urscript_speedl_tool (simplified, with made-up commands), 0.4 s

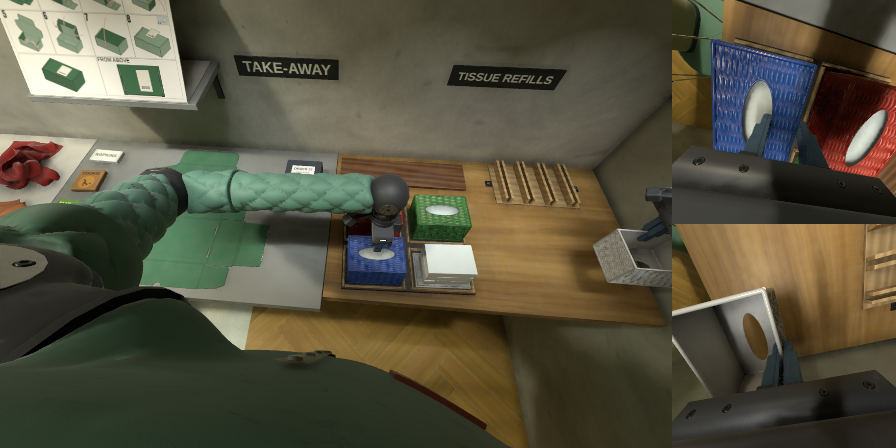R 764 651 372, 0 100 0, 10 0 100, 2. L 109 719 395, 0 100 0, 5 0 100, 36. Base. Camera 825, 0 85 53, 100 1 0

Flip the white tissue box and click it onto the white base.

right: speedl(in_tool([0.001, -0.002, -0.002, 0.00, 0.00, 0.00]), a=5)
right: rq_move(254)
left: speedl(in_tool([0.001, -0.002, -0.009, 0.00, 0.00, 0.00]), a=5)
left: rq_move(209)
set_base([0.000, 0.000, 0.000])
